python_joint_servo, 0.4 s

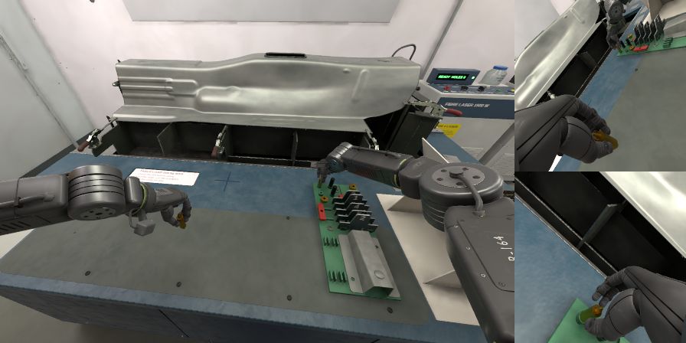R joints 89 28 -118 52 80 -36 46, 716 -256 806, 0 1 -100, 99 -11 0, 24, tips 12 21 105, 20 58 106, 5 58 106, -8 34 55, -18 33 50. L joints 117 70 -119 137 69 -52 44, 424 187 936, 0 0 -100, -86 51 0, 8, tips 12 -28 105, 19 -48 105, 4 -50 106, -8 -36 47, -18 -35 43. Torso joints 651. Base. Head 0 40. Camera 139 1 1331, 76 0 -65, 0 -100 0
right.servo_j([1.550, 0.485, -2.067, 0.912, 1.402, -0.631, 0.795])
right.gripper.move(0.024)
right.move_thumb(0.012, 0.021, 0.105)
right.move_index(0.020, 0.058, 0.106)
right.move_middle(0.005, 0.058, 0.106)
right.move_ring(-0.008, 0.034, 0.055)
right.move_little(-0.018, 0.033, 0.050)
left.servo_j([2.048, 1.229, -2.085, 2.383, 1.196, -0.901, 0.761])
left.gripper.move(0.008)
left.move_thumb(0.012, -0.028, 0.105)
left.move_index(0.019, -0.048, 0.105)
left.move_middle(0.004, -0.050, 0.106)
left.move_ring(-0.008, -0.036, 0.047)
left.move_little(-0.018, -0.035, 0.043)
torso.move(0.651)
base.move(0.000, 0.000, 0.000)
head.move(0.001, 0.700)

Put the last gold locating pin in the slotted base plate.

right.servo_j([1.535, 0.480, -2.067, 0.904, 1.390, -0.618, 0.803])
right.move_little(-0.017, 0.033, 0.050)
left.gripper.move(0.000)
left.move_thumb(0.014, -0.047, 0.099)
left.move_index(0.018, -0.038, 0.101)
left.move_middle(0.004, -0.039, 0.101)
left.move_ring(-0.009, -0.035, 0.047)
head.move(0.003, 0.699)
